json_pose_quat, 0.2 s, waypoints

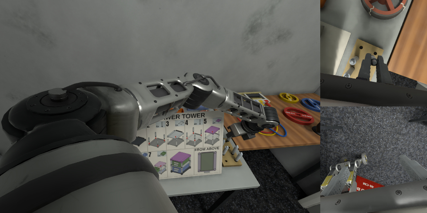R 358 -429 352, 0 0 -100, 0 -100 0, 110. L 586 199 91, 13 35 -93, 94 -34 0, 13. Base. Head 56 40. Camera 88 70 592, 43 64 -64, 83 -56 0
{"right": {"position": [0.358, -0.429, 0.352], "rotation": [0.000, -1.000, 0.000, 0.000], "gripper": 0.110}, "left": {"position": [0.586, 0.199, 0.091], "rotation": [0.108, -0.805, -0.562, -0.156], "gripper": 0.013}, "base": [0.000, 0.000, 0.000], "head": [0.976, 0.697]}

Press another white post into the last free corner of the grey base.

{"right": {"position": [0.359, -0.428, 0.353]}, "left": {"position": [0.594, 0.249, 0.106], "rotation": [0.106, -0.782, -0.595, -0.155], "gripper": 0.000}, "head": [0.974, 0.697]}
